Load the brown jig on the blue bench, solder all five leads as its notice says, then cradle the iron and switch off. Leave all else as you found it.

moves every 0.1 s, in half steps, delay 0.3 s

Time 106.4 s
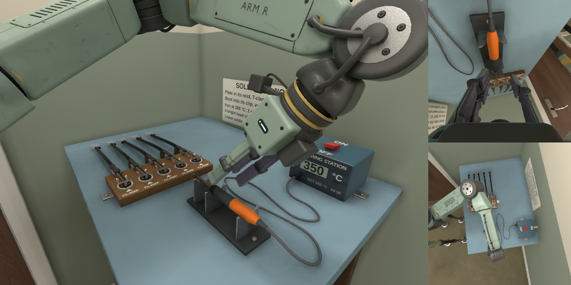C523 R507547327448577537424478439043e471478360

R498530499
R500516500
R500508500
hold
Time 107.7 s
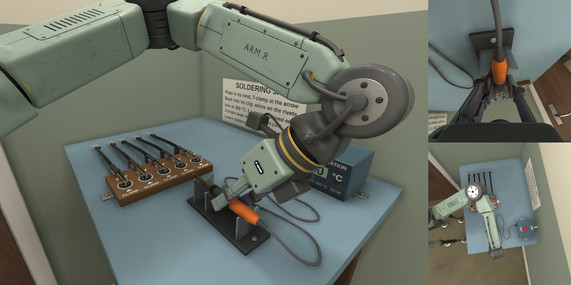C523 R507559327448577537424477439023e474485362

hold
hold
R500488500
R500474500
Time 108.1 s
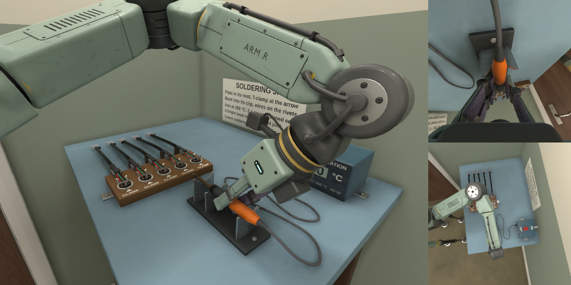C523 R507559327448577537424477439018e474485362

R500452500498500496500
R497432501492500493500e461460503
R482420503485498486500e427452518
R464420507477498480500e396458535
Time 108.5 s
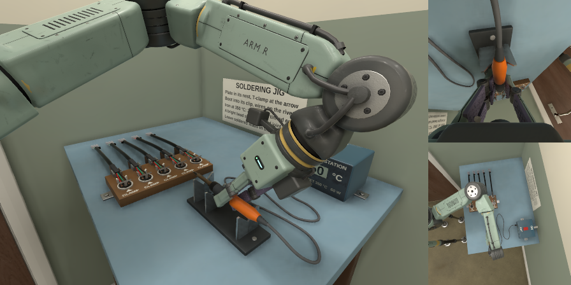C523 R507557327448577537424477439017e474484362

R447440511473498475500
R436464514472498472500
R432482514472496472500
R432490514474496473500
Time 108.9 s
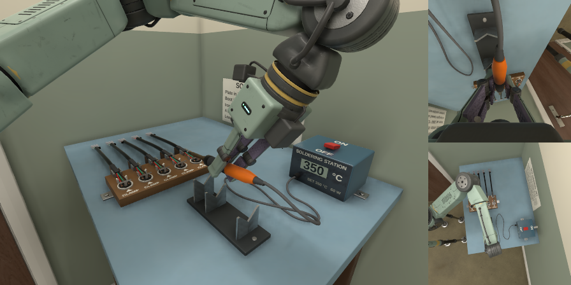C523 R503541328456585528422479441017e459475365

R432494514474496473500e357554530
R432494514474494473500e352566520
R432494514475494471500e354578508
R435494513477494472500
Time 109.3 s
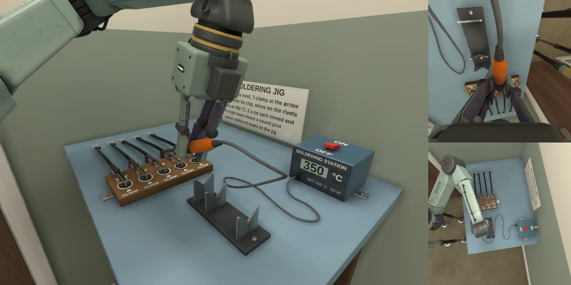C523 R491535330474596512419485443017e429479375

R435494513477492472500
R435496513477492472500
R442502512480492475500
R455508511483494481500e418588459
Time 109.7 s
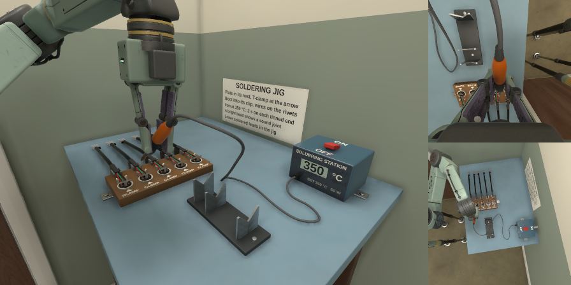C523 R476534333495600494419492442017e397495377

R471514506488496488500e449562468
R487518502494498494500e478538482
R497514501e494518494
Re500506500
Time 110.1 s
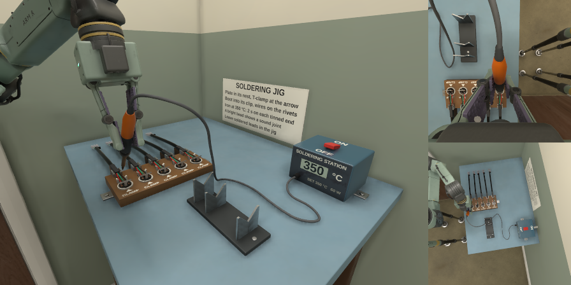C523 R463534335516596479421500438017e374518369

hold
hold
R500506500
R503512499
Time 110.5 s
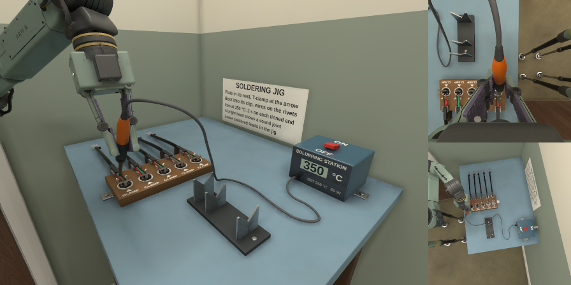C523 R460537336520595475422500437017e371523367

R503514499
R500512500
R497510501
R500508500
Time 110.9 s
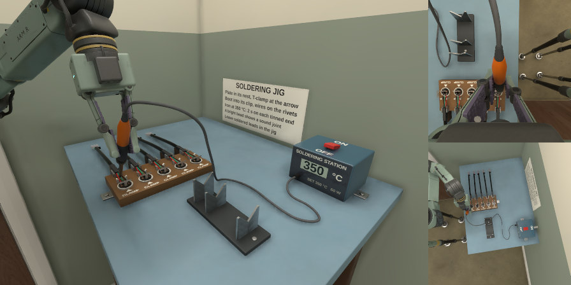C523 R461538336520595475422500437017e371524367

R500504500
hold
hold
hold
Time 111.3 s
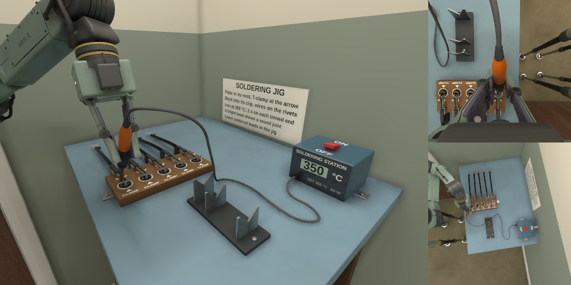C523 R460540336520595475422500437017e370526367

hold
hold
hold
hold
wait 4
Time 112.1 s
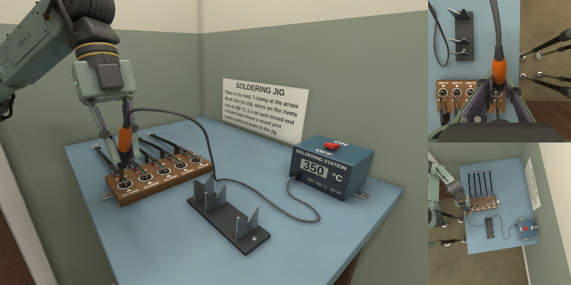C523 R460540336520595475422500437017e370526367

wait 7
R502496501
R503490502e496488500
R504492505e492484498
R504500509e491484495
R502506508e486486492
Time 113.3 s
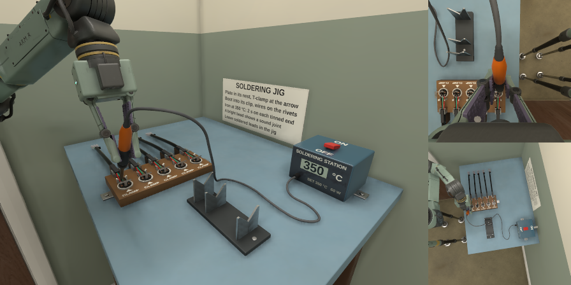C523 R461540336520595475422500437017e371526367

R501508503e487484490
R500506500e492490493
Re493496496
hold
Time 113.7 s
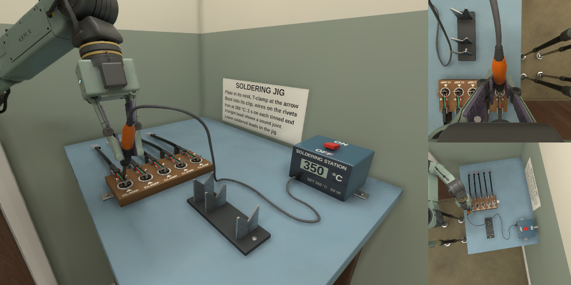C523 R461540338520595475422500437017e369522366

R500502500498500499500
hold
hold
hold
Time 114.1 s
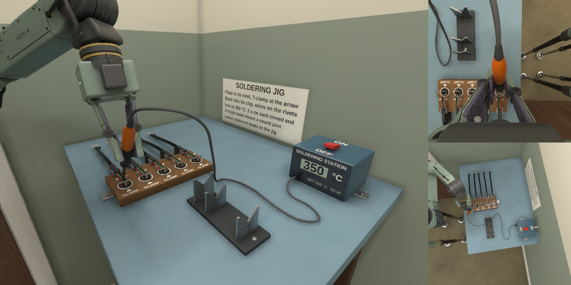C523 R461540338520595475422500437017e368520365

hold
hold
hold
hold
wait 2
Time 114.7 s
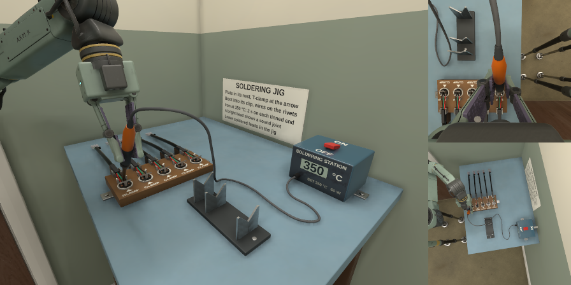C523 R461541338520595475422500437017e368521365

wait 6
R502494501
R504488500
R508492502
R510500503
R508506502
R504508500
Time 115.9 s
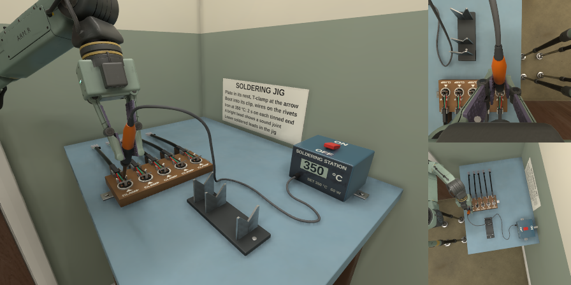C523 R462539338520595475422500437017e368520365

R500506500
hold
R498502499
hold
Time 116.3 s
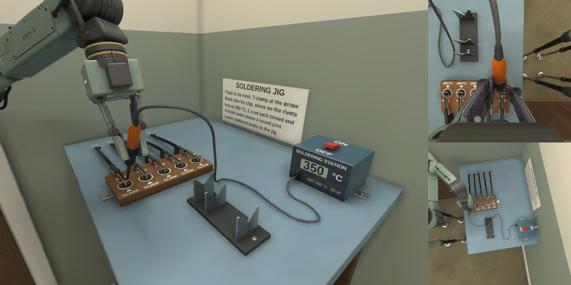C523 R463540338521595475422500437017e370520366

hold
hold
hold
hold
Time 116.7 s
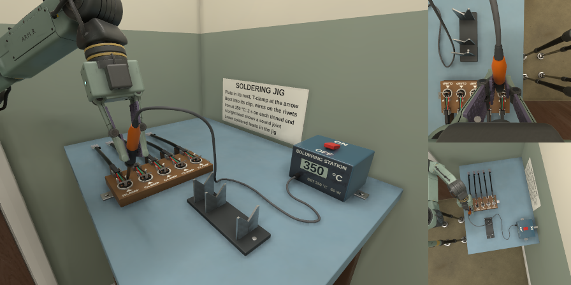C523 R463540338521595475422501437017e369520366

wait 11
R502494501
R505490503
R516490512
R525492521
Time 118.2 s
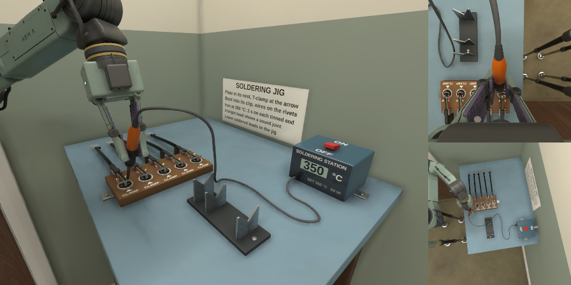C523 R463540338521595475422501437017e369520366

R528498523
R524506519
R513510510e507500504
R504510505e496502500
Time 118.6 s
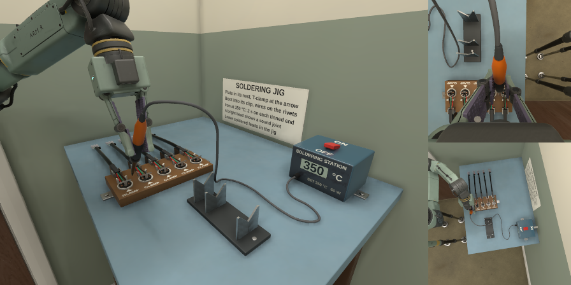C523 R466539340520595474422500437017e373519369

R499506502
hold
hold
hold
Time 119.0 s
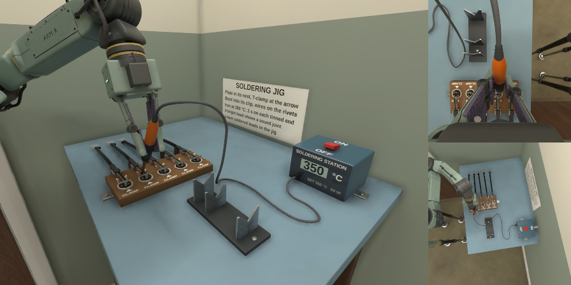C523 R469540343520595475422500437017e375519370

hold
hold
hold
hold
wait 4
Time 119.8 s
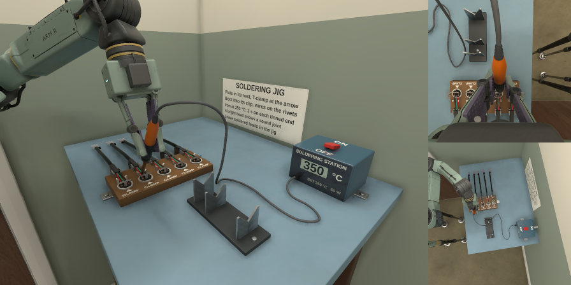C523 R469540343521595475422500437017e375519370

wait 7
R500496500
R502490501
R503492506
R504500509
R503506506
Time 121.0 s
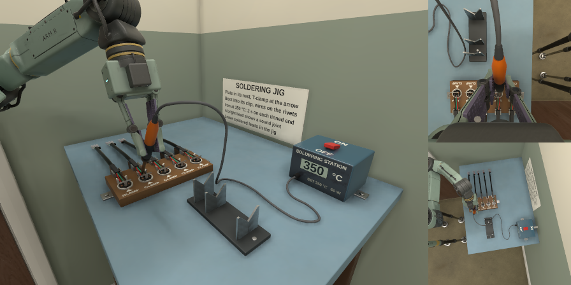C523 R469540343521595475422500437017e375518370

R501508503
R500506500
hold
hold
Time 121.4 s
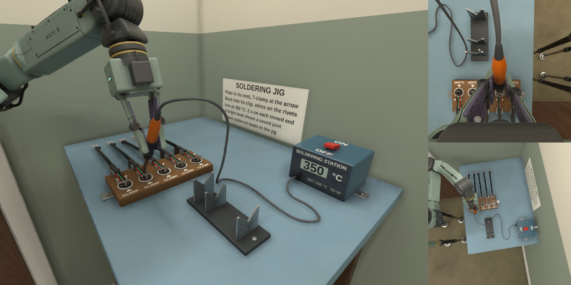C523 R470540345521595475422500437017e376519371

hold
hold
hold
hold
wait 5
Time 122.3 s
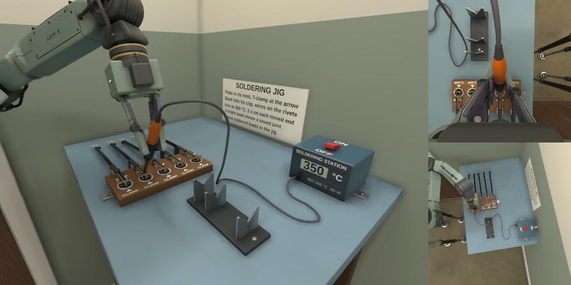C523 R470540344520595475422500437017e376519371

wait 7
R500496500
R502490501
R508492502
R511500502
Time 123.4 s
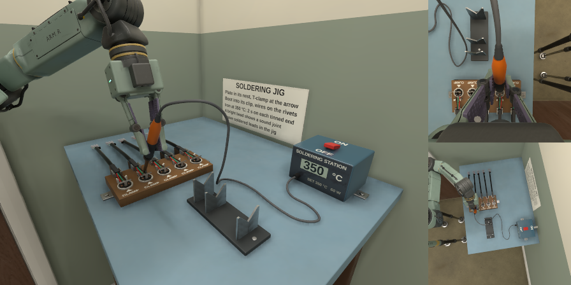C523 R470540344520595475422500437017e376519371

R508506502
R503508502
R500506500
hold
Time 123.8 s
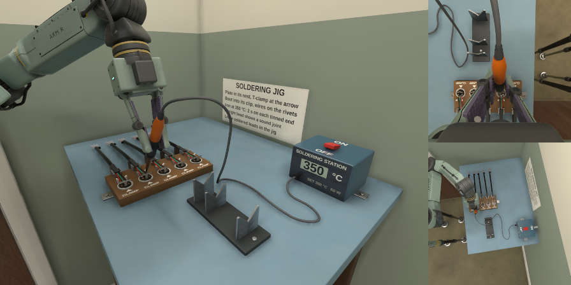C523 R472540345520595475422500437017e377518371

hold
hold
hold
hold
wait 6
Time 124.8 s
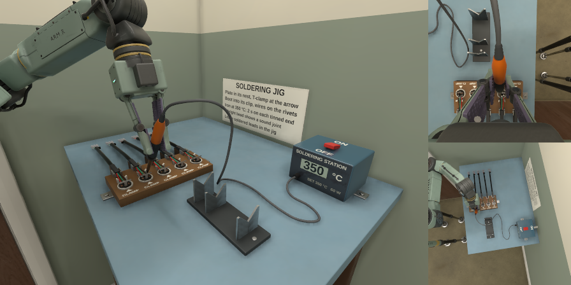C523 R472540345521595475422500437017e377519372

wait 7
R503496502
R507490504
R516488512e512484507
R525492521e517484510
